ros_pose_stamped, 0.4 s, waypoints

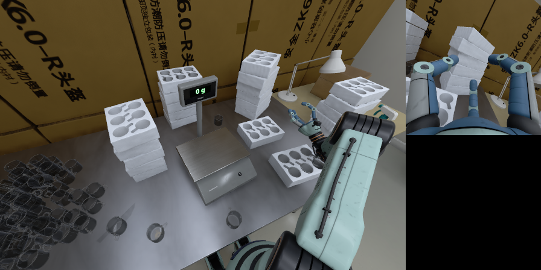R 447 -505 1026, 93 5 35, 6 -100 -2, 63, tips 0 -39 146, 34 20 147, -34 20 146. Base. Head -22 47. Camera 47 179 1505, 63 -26 -73, -38 -93 0
pose: {position: {x: 0.4467, y: -0.5047, z: 1.0264}, orientation: {x: -0.569, y: -0.007, z: -0.822, w: 0.032}}
gripper: {position: 0.0632}
thumb: {thumb_x: 0.0000, thumb_y: -0.0394, thumb_z: 0.1464}
index: {index_x: 0.0344, index_y: 0.0196, index_z: 0.1466}
middle: {middle_x: -0.0345, middle_y: 0.0200, middle_z: 0.1462}
base: {forward: 0.0000, left: 0.0000, turn_left: 0.000}
head: {pan: -0.387, tilt: 0.820}

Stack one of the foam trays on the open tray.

pose: {position: {x: 0.4463, y: -0.5125, z: 0.9646}, orientation: {x: -0.569, y: -0.005, z: -0.822, w: 0.030}}
gripper: {position: 0.0631}
thumb: {thumb_x: 0.0000, thumb_y: -0.0398, thumb_z: 0.1464}
index: {index_x: 0.0342, index_y: 0.0193, index_z: 0.1466}
middle: {middle_x: -0.0345, middle_y: 0.0201, middle_z: 0.1462}
base: {forward: 0.0000, left: 0.0001, turn_left: 0.000}
head: {pan: -0.386, tilt: 0.820}
